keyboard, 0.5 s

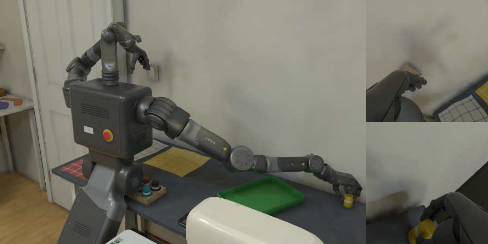R 665 786 1257, 34 94 -2, 94 -35 -6, 26, tips 15 25 124, 24 64 125, 6 68 125, -10 40 61, -21 40 55. L -217 387 1797, 0 100 0, -62 0 -78, 96, tips 15 12 123, 21 -106 124, 4 -106 125, -13 -107 122, -28 -104 102. Base. Camera 831, 0 35 94, 100 0 0

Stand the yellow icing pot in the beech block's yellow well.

R> a6 r31 x15 ring 0 1 -3 little 0 1 -2
